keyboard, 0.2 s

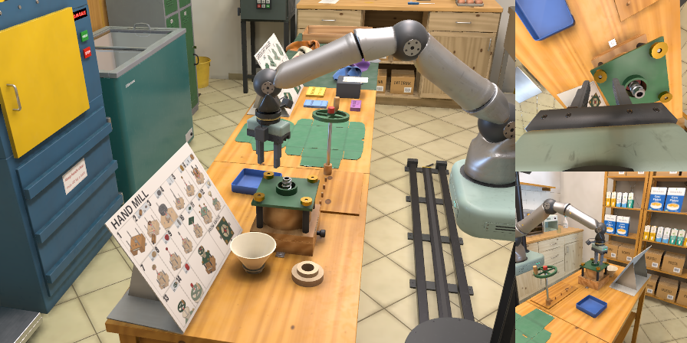R 17 650 1324, 0 100 0, 83 0 -55, 42. Base. Camera 851, -1 46 89, 100 2 0

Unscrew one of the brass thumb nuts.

> a1 f5 w2 e1
